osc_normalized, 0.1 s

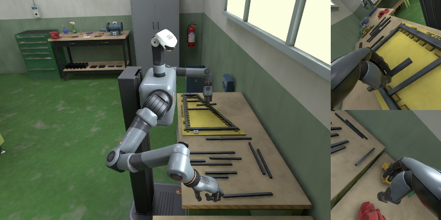R 300 -518 177, 5 2 -100, 98 18 5, 41, tips 17 18 124, 26 76 125, 6 76 125, -13 41 66. L 340 427 78, 6 -6 -100, -8 99 -6, 5, tips 16 -35 123, 24 -57 124, 6 -57 124, -13 -42 57. Base. Camera 231 -1091 909, -12 85 -51, 99 12 -4

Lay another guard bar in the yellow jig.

[0.000, 0.000, 0.000, 0.000, 0.000, 0.000, 0.13, 0.000, 0.000, 0.000, 0.000, 0.000, 0.000, 0.000, 0.000, 0.000, 0.000, 0.000, 0.000, -0.109, 0.150, -0.008, 0.005, 0.000, -0.001, 1.00, 0.000, 0.000, 0.000, 0.000, 0.000, 0.000, 0.000, 0.000, 0.000, 0.000, 0.000, 0.000, 0.000, 0.000, 0.000]
